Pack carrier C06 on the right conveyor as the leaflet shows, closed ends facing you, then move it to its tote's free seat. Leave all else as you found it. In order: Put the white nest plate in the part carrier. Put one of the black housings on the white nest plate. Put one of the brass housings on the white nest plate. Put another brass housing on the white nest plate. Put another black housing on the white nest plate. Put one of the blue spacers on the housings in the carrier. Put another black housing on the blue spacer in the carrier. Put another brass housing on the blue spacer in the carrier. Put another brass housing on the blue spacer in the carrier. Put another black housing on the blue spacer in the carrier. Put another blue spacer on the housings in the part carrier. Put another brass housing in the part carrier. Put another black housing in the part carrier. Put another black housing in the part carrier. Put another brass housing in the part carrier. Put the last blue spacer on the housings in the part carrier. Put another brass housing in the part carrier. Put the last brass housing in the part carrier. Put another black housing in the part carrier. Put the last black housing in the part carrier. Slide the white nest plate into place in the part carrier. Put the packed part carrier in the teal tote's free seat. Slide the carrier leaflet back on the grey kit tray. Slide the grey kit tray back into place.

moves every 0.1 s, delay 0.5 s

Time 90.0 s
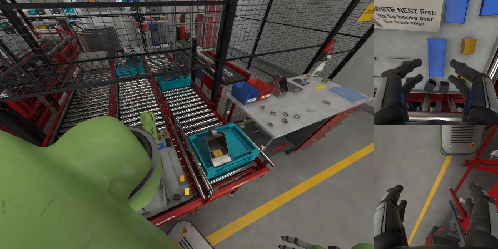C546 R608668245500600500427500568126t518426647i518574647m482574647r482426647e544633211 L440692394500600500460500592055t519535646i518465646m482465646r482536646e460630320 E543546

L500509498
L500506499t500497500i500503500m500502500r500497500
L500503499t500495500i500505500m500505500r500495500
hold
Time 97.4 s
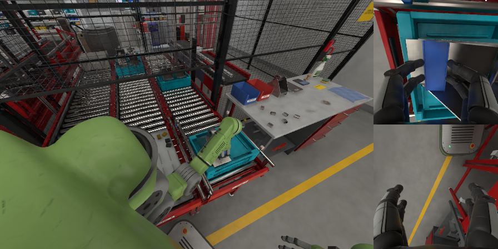C546 R607669245500600500427500568126t518426647i518574647m482574647r482426647e544633211 L549669361497600507463492593044t519529646i518469646m482469646r482530646e499630305 E543546

Lt500493498i500509498m500510498r500490498
Lt500498500i500503500m500503500r500497500
Lt500501500i500499500m500499500r500501500
Lt500502500i500499500m500499500r500501500
Lt500502500i500498500m500498500r500502500
Lt500502500i500498500m500498500r500502500
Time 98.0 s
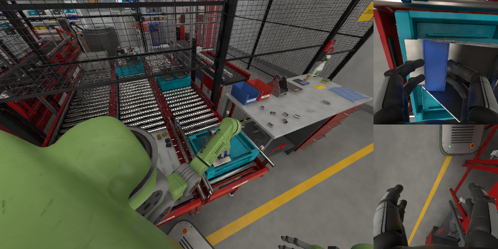C545 R607669245500600500427500568126t518426647i518574647m482574647r482426647e544633211 L548669361497600507463492593045t519529646i518469646m482469646r482530646e498631305 E543546

Lt500502500i500498500m500498500r500502500
Lt500502500i500499500
L500497500r500502500
L500489499t500501500
L501480498
L504477497
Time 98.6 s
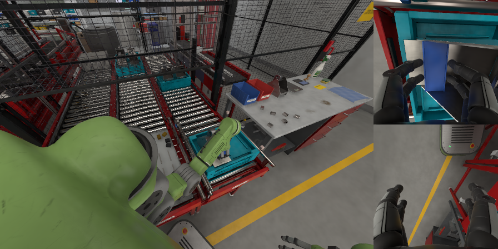C546 R608669245500600500427500568126t518426647i518574647m482574647r482426647e544633211 L548670361497600507463492593050t519532647i518466647m482467647r482532646e498631305 E543546

L508479497
L508485498
L507491499
hold
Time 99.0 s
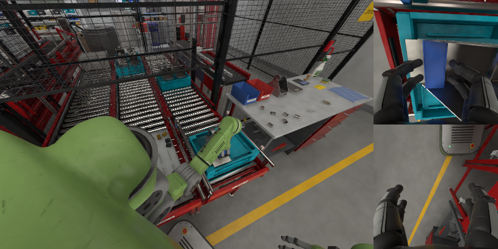C546 R607669245500600500427500568126t518426647i518574647m482574647r482426647e544633211 L549666361497600508463492593052t519534647i518466647m482466647r482534646e498630305 E543546

L501498499
hold
hold
Le495486496
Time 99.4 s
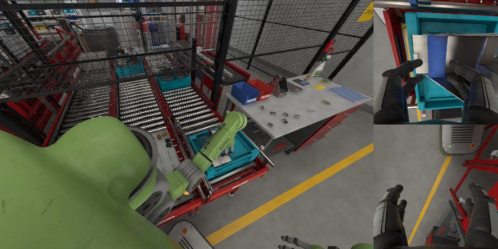C545 R608669245500600500427500568126t518426647i518574647m482574647r482426647e544633211 L552659360497600508463492593052t519534647i518466647m482466647r482534646e501624306 E543546

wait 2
L499487499t500495500i500505500m500505500r500495500
L499474499
L497462505t500495500i500505500m500505500
L493456513t500495500i500505500m500505500r500496500
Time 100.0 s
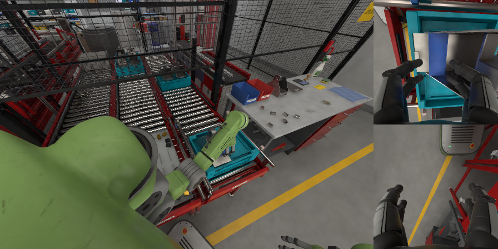C545 R608669245500600500427500568126t518426647i518574647m482574647r482426647e544633211 L553658360497600508463492593052t519534647i518466647m482466647r482534646e502624306 E543546

L488454522500501501500t500499500i500501500m500502500r500499500
L483459529500502502500t500496499i500506499m500506499r500494499
L475470533500503502500t500498500i500502500m500502500r500498500
L467483534500503502500i500503500m500503500r500498500
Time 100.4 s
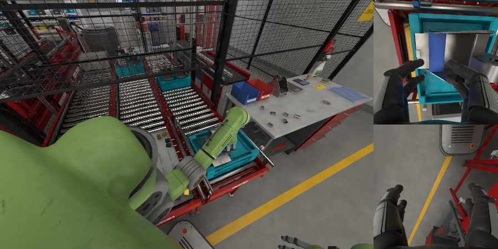C546 R607669245500600500427500568126t518426647i518574647m482574647r482426647e544633211 L553651360497600508463492593045t519530647i518469647m482469647r482530646e502620307 E543546

L459496534499504503500t500495499i500507498m500507498r500494499
L453507533499505503500t500501500i500500501m500500501r500499500
L452516530499505504500t500501500i500499500m500499500
L452521526499505504500r500502501
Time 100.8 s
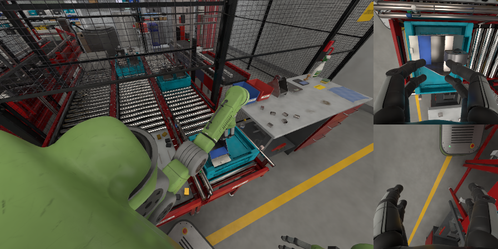C545 R608669245500600500427500568126t518426647i518574647m482574647r482426647e544633211 L547632371495600508465491593037t519526646i518473646m482474646r482527646e503602312 E543546

L453523524499505504500
L453526522499505504500i500499500m500499500
L452527518499506504500
L451529514499507505500
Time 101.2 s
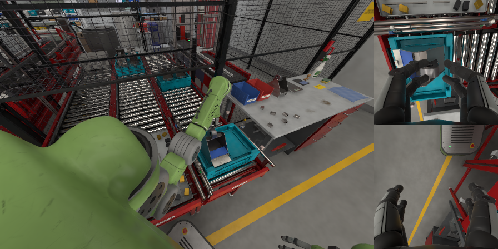C546 R607669244500600500427500568126t518426647i518574647m482574647r482426647e544633210 L528632386492600506472492596031t519524646i518477646m482477646r482523646e497597320 E543546

L452530511499507506500
L452532506498507506500
L452533501498508506500
L453535497499509507500
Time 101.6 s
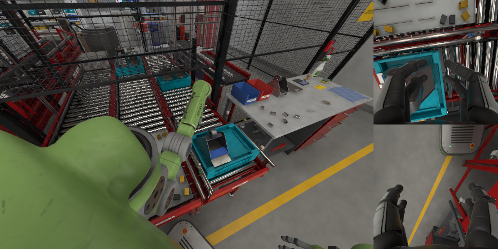C546 R608669244500600500427500568126t518426647i518574647m482574647r482426647e544633210 L507643397486599504480494598035t519525646i518475646m482475646r482525647e490602325 E543546

L456537493499509507500
L460539492499508507500
L466541492499507506500
L474540494500506504500
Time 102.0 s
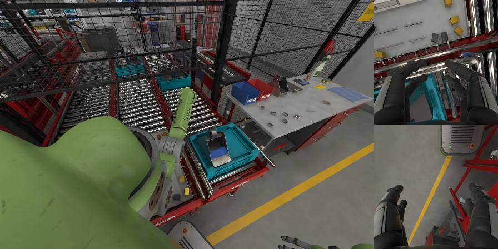C546 R608669244500600500427500568126t518426647i518574647m482574647r482426647e544633210 L485657401479598502492497600035t519525646i518475646m482475646r482525647e483609326 E543546

L483536496500504503500
L491530497501502502500
L497522498
L499515498
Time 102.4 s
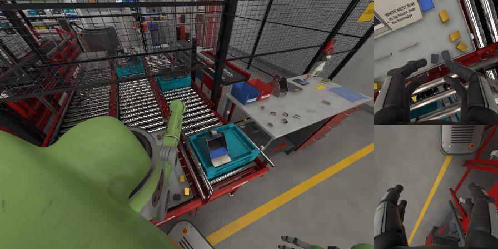C546 R608669245500600500427500568126t518426647i518574647m482574647r482426647e544633211 L466674399470595502505499600035t519525646i518475646m482475646r482525647e477618322 E543546

L500506498
L500501499
hold
hold
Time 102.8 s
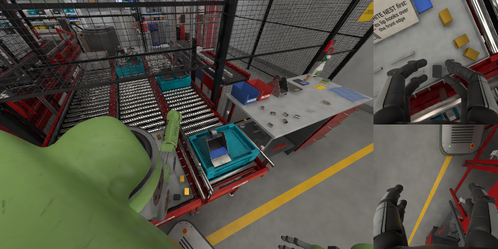C546 R608669245500600500427500568126t518426647i518574647m482574647r482426647e544633210 L460690398467594503510500599035t519525646i518475646m482475646r482525647e475625319 E543546

hold
L501512499500501501500
L502522499
L502519499
L501511499500500500500
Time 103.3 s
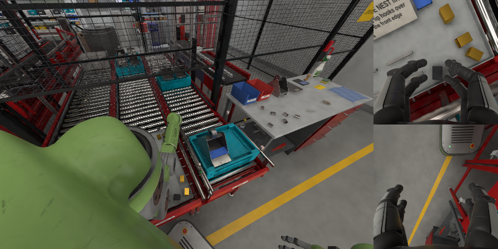C546 R608669245500600500427500568126t518426647i518574647m482574647r482426647e544633211 L459692398467594504510499599035t519525646i518475646m482475646r482525647e475627319 E543546

L500507497
L499506495
L499504494
L499502495t500498500i500502500m500502500r500497500
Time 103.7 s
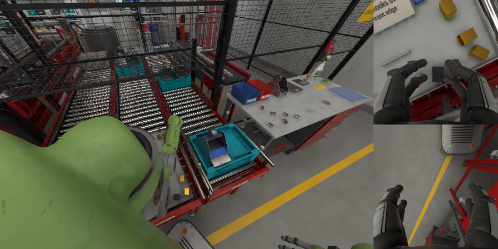C546 R608669245500600500427500568126t518426647i518574647m482574647r482426647e544633211 L460698398466594504511500599035t519525646i518475646m482475646r482525647e475628320 E543546

Lt500492500i500508500m500508500r500492500
Lt500497500i500502500m500502500r500498500
L500499499t500496499i500507498m500507498r500493498
Lt500494498i500511497m500512496r500488496
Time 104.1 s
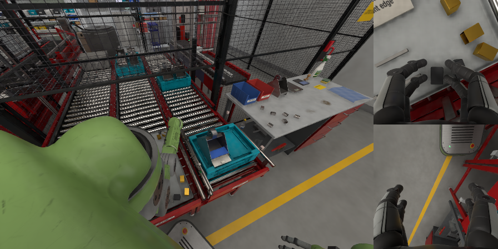C546 R608669245500600500427500568126t518426647i518574647m482574647r482426647e544633210 L460702397466594503511500599035t519525646i518475646m482475646r482525647e475629320 E543546

Lt500490496i500516494m500517494r500483494
L500499499i500512496
hold
Lt500499500i500502500
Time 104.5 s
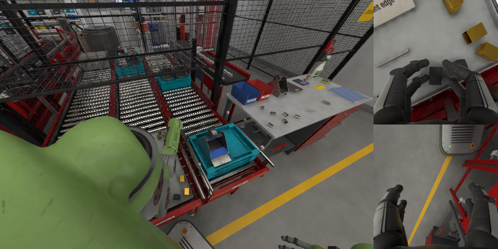C546 R608669245500600500427500568126t518426647i518574647m482574647r482426647e544633211 L460703397466594504511500599026t519520646i518479646m482478647r482521647e475630319 E543546

hold
hold
hold
hold
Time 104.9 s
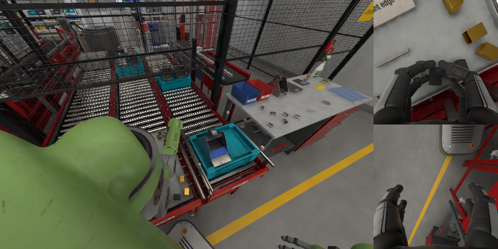C546 R608669245500600500427500568126t518426647i518574647m482574647r482426647e544633211 L460703397466594504511500599002t519511643i518493641m482480646r482520646e475630319 E543546

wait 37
L500498499
L500490499
L499482499500501500500
L495479499500502500500
L491480498500504500500
L484484498500510500500
L479490498500516501500
L478495498500516501500
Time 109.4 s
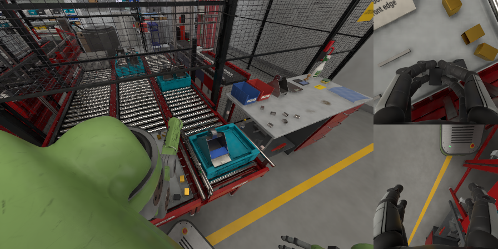C546 R608669244500600500427500568126t518426647i518574647m482574647r482426647e544633210 L460700397466594504511500599001t519511643i518494642m482480646r482520646e475629318 E543546

L479500497500514500500
L486504497500509500500
L494505498
L498503499500501500500
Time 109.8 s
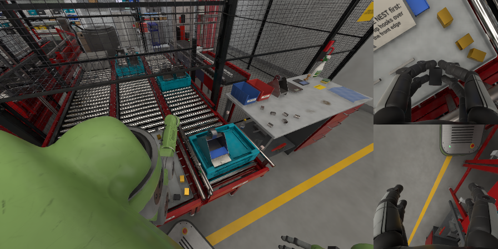C546 R608669245500600500427500568126t518426647i518574647m482574647r482426647e544633211 L454693397467594508523500597001t519511643i518494642m482480646r482520646e473628315 E543546

hold
hold
hold
hold
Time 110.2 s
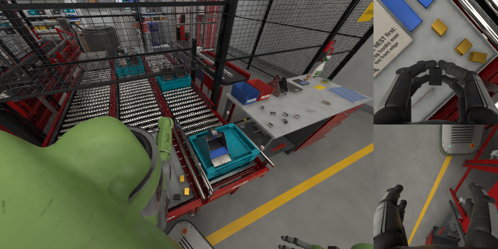C545 R608669245500600500427500568126t518426647i518574647m482574647r482426647e544633211 L448693396468594513539500592001t519511643i518494642m482480646r482520646e470630311 E543546

hold
L500500499
hold
hold
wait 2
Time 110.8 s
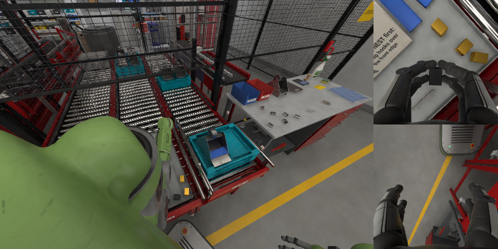C546 R608669245500600500427500568126t518426647i518574647m482574647r482426647e544633211 L447694396468594513540500592001t519511643i518494642m482480646r482520646e470630311 E543546

hold
L500507499500499501500
L500515499501498502500
L500517499
L500515498
L500510498
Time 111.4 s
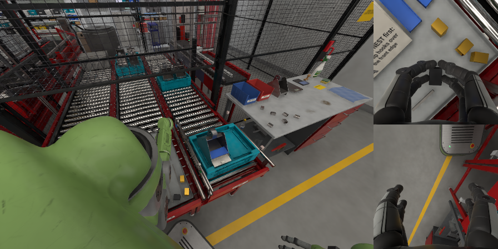C546 R608669245500600500427500568126t518426647i518574647m482574647r482426647e544633211 L447694396468594513540500592001t519511643i518494642m482480646r482520646e470630311 E543546

L500505499i500499500m500515495
Lt500503501i500495502m500510497r500490497
Lt500510503i500487504m500501500r500499500
Lt500514504i500482505m500495501r500505501
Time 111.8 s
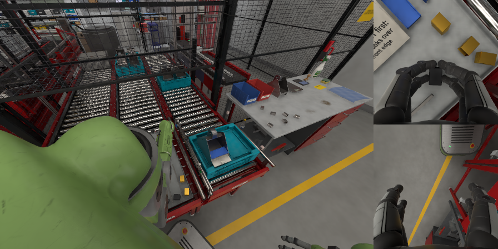C546 R608669245500600500427500568126t518426647i518574647m482574647r482426647e544633211 L447701396466593513538500593001t519511643i518494642m482480646r482520646e470632311 E543546

Lm500494501r500506501
Lt500506501r500506500
Lr500503500
Li500498500m500499500
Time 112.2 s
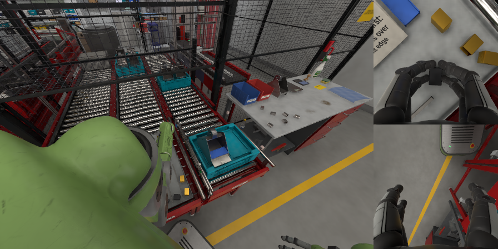C546 R608669245500600500427500568126t518426647i518574647m482574647r482426647e544633211 L447703396466593514538500593003t519511643i518493642m482480646r482520646e471632311 E543546

L499498499
L499491499
L500483499500499500500
L501482499500497499500
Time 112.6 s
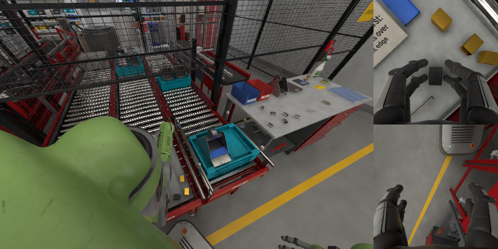C546 R608669245500600500427500568126t518426647i518574647m482574647r482426647e544633211 L447703396466593514538500593033t519525647i518476647m482475647r482525647e470632311 E543546

L501485500499493498500
L501489500499485497500
L502490502499477495500t500503500i500497500m500498500r500502500
L502492502499472494500t500506500i500494500m500494500r500506500
L502492502499470493500t500506500
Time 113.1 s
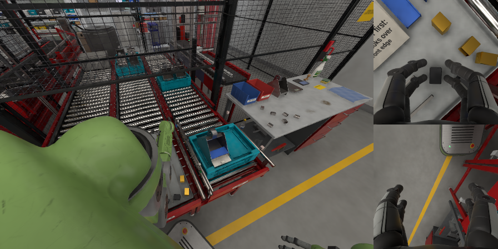C546 R608669245500600500427500568126t518426647i518574647m482574647r482426647e544633211 L447699396466593513537500593035t519525647i518475647m482474647r482526647e470632311 E543546

L502493501500470492500
L502494502502469492500
L502495501503469493500
L502496501503470493500
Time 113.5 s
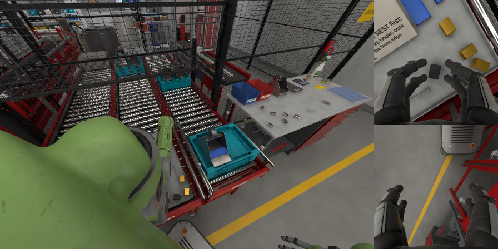C545 R608669245500600500427500568126t518426647i518574647m482574647r482426647e544633211 L448694396469595506516500599036t519526647i518474647m482474647r482526647e470629316 E543546

L502497501504470493500
L503498501504470494500
L503501500505471495500
L503502500505474496500
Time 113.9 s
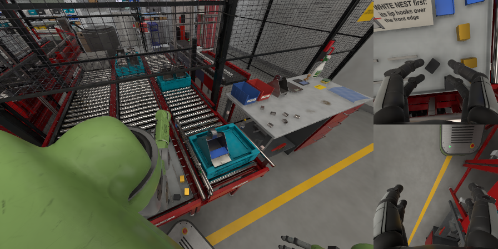C546 R608669244500600500427500568126t518426647i518574647m482574647r482426647e544633210 L449692397480598494470500595047t519532647i518469647m482468647r482532647e468625324 E543546

L502503499504479497500
L501503499504483498500
L501506498503489499500
L501507499501495499500
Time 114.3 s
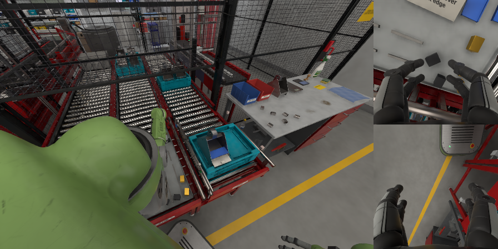C546 R608669245500600500427500568126t518426647i518574647m482574647r482426647e544633210 L451691398493600493430500571047t519532647i518469647m482468647r482532647e465625326 E543546

hold
L500501499501500500500
hold
hold
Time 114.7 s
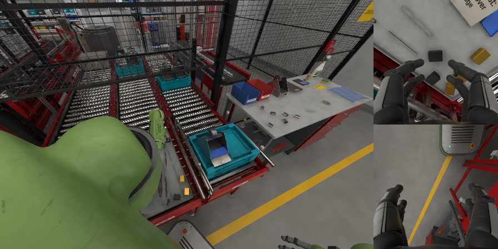C546 R608669245500600500427500568126t518426647i518574647m482574647r482426647e544633210 L452693399499600499410500544047t519532647i518469647m482468647r482532647e464628323 E543546

L500498499500500500500
hold
hold
hold
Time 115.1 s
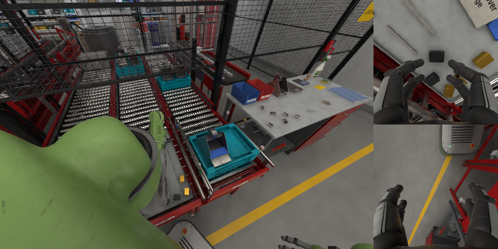C546 R608669245500600500427500568126t518426647i518574647m482574647r482426647e544633210 L452695399500600500408500539047t519532647i518469647m482468647r482532647e464629322 E543546

L500507499
L500514499
L500518499
L500518499
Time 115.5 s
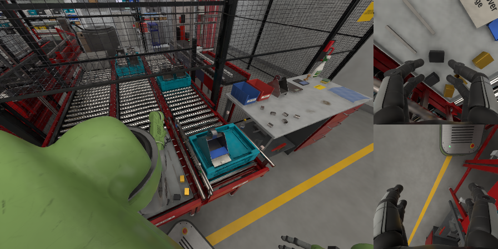C546 R608669245500600500427500568126t518426647i518574647m482574647r482426647e544633211 L452695399500600500408500539047t519532647i518469647m482468647r482532647e464629323 E543546

L500514499
L500509499t500497500i500503500m500503500r500497500
Lt500492500i500509500m500509500r500491500
L500500498t500498499i500503499m500503499r500497499
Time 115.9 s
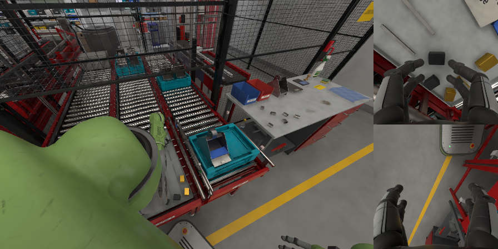C546 R608669245500600500427500568126t518426647i518574647m482574647r482426647e544633211 L452699399500600500408500539047t519532647i518469647m482468647r482532647e464630323 E543546

Lt500495499i500508498m500508498r500492498
Lt500496500i500501500m500504500r500497500
Lt500496501i500499501r500497501
Lt500503501m500503501r500497501
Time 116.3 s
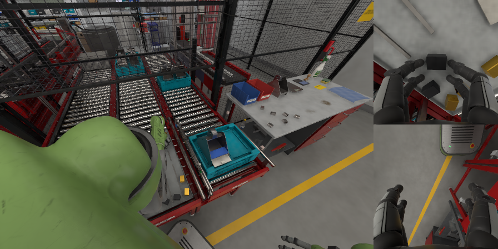C546 R608669245500600500427500568126t518426647i518574647m482574647r482426647e544633210 L452705399500600500408500539047t519531647i518469647m482468647r482532647e464630324 E543546

Lt500499499i500506498m500502499r500497499
L500497499t500494498i500510498m500507498r500493498
L500489499
L501479498
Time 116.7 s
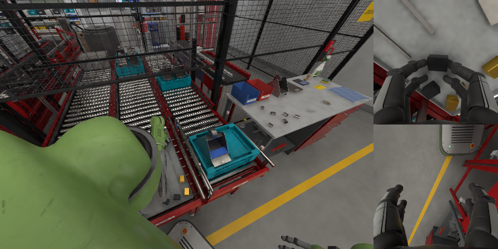C546 R608669245500600500427500568126t518426647i518574647m482574647r482426647e544633211 L452705399500600500408500539034t519526646i518475646m482476646r482524645e464631324 E543546

L504472498500501500500t500496499
L509468497500503501500i500508498
L518461496501506501500
L527455495501509501500
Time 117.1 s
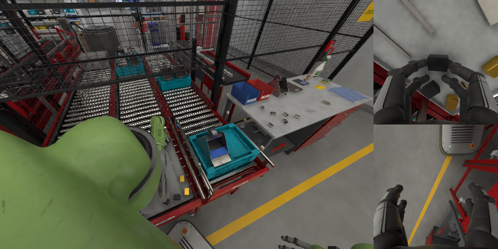C546 R608669245500600500427500568126t518426647i518574647m482574647r482426647e544633210 L452704399500600500408500539032t519524646i518476646m482481645r482519645e464631323 E543546

L533452494501511501500
L537452493501512501500
L541454493501512501500
L544457493501512501500
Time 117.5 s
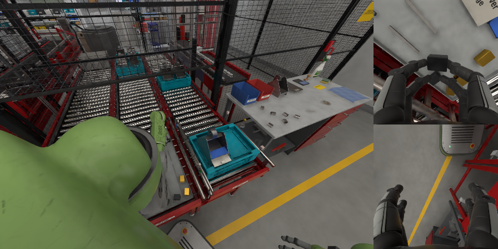C546 R608669245500600500427500568126t518426647i518574647m482574647r482426647e544633210 L455692398499600501409499542031t519523646i518476647m482484645r482517645e465629322 E543546

L546460493500513500500
L549462493499513500500
L551464494500512500500
L551466494500512500500
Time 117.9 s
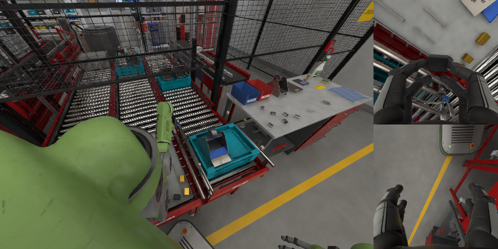C546 R608669245500600500427500568126t518426647i518574647m482574647r482426647e544633211 L470671396498600505418496557031t519523646i518476647m482484645r482517645e470626318 E543546

L552467493500513500500
L553469492500513499500
L552471490499512499500
L552473486499511500500
